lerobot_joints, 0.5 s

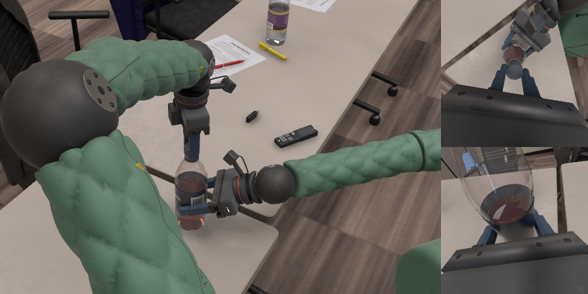R joints 73 59 -86 125 -154 30 -125, 753 -120 79, 69 62 -38, 67 -74 0, 66. L joints 134 4 -131 92 -41 63 125, 747 -125 236, 0 0 -100, -92 40 0, 32. Torso joints 481. Camera 35 437 1007, 57 -51 -65, -65 -76 4
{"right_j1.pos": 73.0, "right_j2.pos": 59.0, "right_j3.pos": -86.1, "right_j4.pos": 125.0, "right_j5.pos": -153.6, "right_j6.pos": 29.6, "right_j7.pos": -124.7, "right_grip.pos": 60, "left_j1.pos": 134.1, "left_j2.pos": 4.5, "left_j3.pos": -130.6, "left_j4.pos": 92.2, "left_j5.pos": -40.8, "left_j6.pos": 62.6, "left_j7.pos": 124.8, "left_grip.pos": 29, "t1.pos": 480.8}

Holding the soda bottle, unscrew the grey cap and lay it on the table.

{"right_j1.pos": 73.1, "right_j2.pos": 59.0, "right_j3.pos": -86.1, "right_j4.pos": 125.1, "right_j5.pos": -153.4, "right_j6.pos": 29.7, "right_j7.pos": -124.7, "right_grip.pos": 59, "left_j1.pos": 134.8, "left_j2.pos": 9.4, "left_j3.pos": -128.8, "left_j4.pos": 93.1, "left_j5.pos": -43.0, "left_j6.pos": 66.4, "left_j7.pos": 124.1, "left_grip.pos": 1, "t1.pos": 479.6}
